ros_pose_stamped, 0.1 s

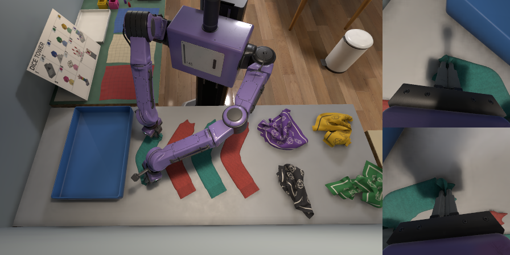R 453 -113 795, 0 0 -100, -99 12 0, 5. L 671 -40 800, 33 -26 -91, -62 -78 -1, 5. Base. Camera 746 230 1757, -38 -18 -91, -40 91 -1
right_pose: {position: {x: 0.4533, y: -0.1128, z: 0.7949}, orientation: {x: -0.664, y: 0.748, z: 0.000, w: 0.001}}
right_gripper: {position: 0.0051}
left_pose: {position: {x: 0.6712, y: -0.0400, z: 0.7999}, orientation: {x: 0.921, y: -0.323, z: 0.205, w: 0.069}}
left_gripper: {position: 0.0052}
base: {forward: 0.0000, left: 0.0000, turn_left: 0.000}

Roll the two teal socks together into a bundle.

right_pose: {position: {x: 0.4514, y: -0.1077, z: 0.8115}, orientation: {x: -0.664, y: 0.748, z: 0.001, w: 0.001}}
right_gripper: {position: 0.0030}
left_pose: {position: {x: 0.6683, y: -0.0348, z: 0.8165}, orientation: {x: 0.921, y: -0.323, z: 0.204, w: 0.070}}
left_gripper: {position: 0.0027}
